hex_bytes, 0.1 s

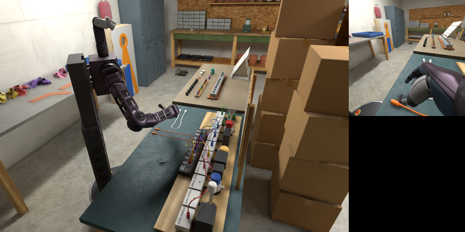R -103 728 1246, -61 76 21, 33 0 94, 19, tips 13 18 104, 12 61 105, 5 37 62, -8 33 55, -18 33 50. Base. Camera 838, -1 50 87, 100 2 0

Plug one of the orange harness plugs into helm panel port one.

79780088B800800800C54800800800800800800800800800800800800800800800800800800
